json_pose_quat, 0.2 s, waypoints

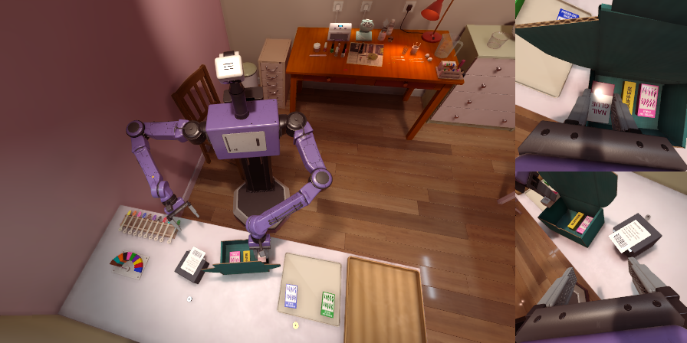R 444 -308 970, 51 43 -74, 64 -77 0, 94. L 599 45 902, 39 0 -92, -1 -100 -1, 38. Base. Camera 830 133 2028, -52 -7 -85, 2 100 -10
{"right": {"position": [0.444, -0.308, 0.970], "rotation": [0.124, -0.877, -0.319, -0.336], "gripper": 0.094}, "left": {"position": [0.599, 0.045, 0.902], "rotation": [0.003, -0.980, 0.005, -0.198], "gripper": 0.038}, "base": [0.000, 0.000, 0.000]}

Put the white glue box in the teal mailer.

{"left": {"position": [0.602, 0.016, 0.901], "rotation": [0.006, -0.980, -0.012, -0.198], "gripper": 0.036}}
